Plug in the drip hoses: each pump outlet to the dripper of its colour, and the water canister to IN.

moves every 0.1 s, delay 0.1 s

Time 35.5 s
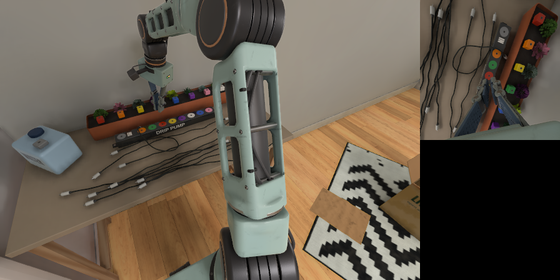C546 R450609398484598508415482550008e509519321

R501498500491516502500
R502498500491516502500
R501498500491516502500
R500499500490517502500
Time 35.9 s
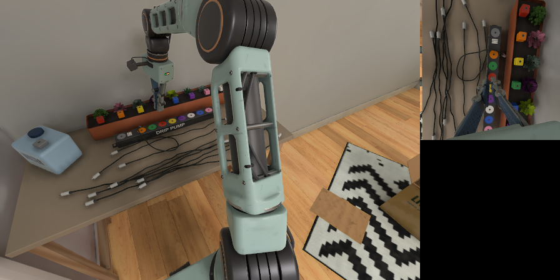C546 R451607398482598498431489572008e508523325

R501499500491516502500
R501499500493513502500
R501498499494510502500
R500499499497506501500
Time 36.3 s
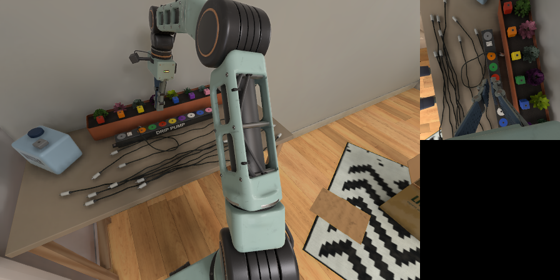C546 R451607398478597490450498587008e508526328

hold
R500500500
hold
R500500500500500500516
R498500499499504499500
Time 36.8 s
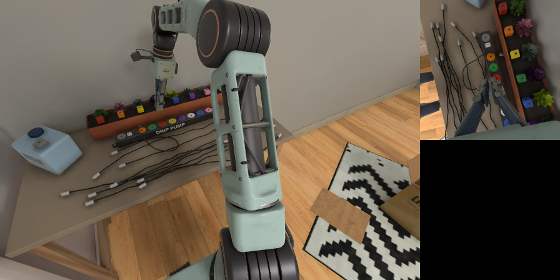C546 R451607398477597489455500589008e508526329

R495501499499509499500
R492501498500514499500
R491501497500517499500
R490501497499518499500
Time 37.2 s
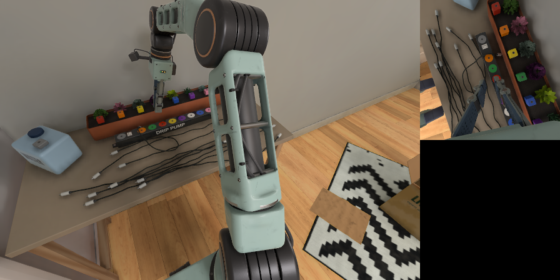C546 R449607398477597491467501594024e507525327

R491502497499518499500
R491502497500518499500
R491502497499518498500
R490502497499518498500
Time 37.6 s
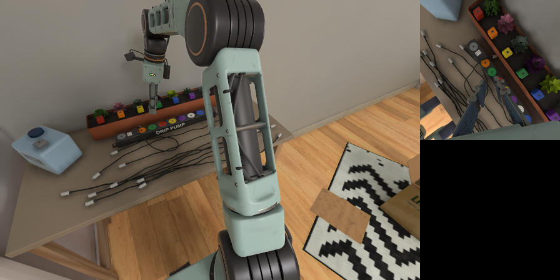C546 R445608396477597497497503600024e503522323

R490502497499518499500
R491501497500518499500
R491502497500518499500
R489503497499518499500
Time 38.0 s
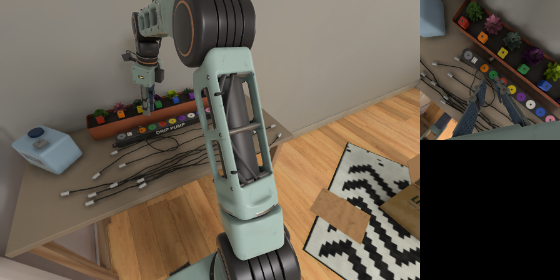C546 R441609395479598501522504598024e500521320

R490503498499518498500e493500498
R490503498499518498500e492500497
R491503497499517499500
R491503497499517499500
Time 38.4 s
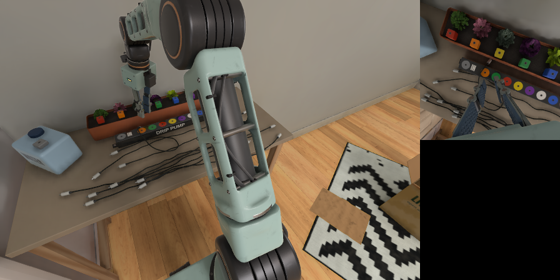C546 R437610394483598505548504588024e496520319

R491503498500518499500
R490504498500519499500
R491505498499518498500e478504492
R492506498499516498500e465506484
